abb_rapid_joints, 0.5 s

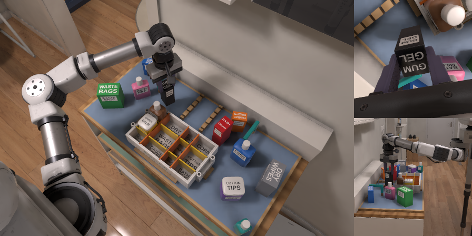R joints -68 99 81 98 79 98 79, 727 159 154, 0 0 -100, -94 34 0, 38. Torso joints 596. Base. Camera 319 -255 908, 38 34 -86, 64 -77 -3
MoveAbsJ [-68.0,99.5,80.5,98.0,79.5,97.8,78.7], vmax, fine, tool0;
g_MoveTo 37.8;
Set_torso [595.8];
Set_base [0.0,0.0,0.0];

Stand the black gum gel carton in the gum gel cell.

MoveAbsJ [-66.0,106.8,73.9,100.3,70.3,101.9,94.9], vmax, fine, tool0;
g_MoveTo 34.2;
Set_base [0.0,-0.1,0.0];
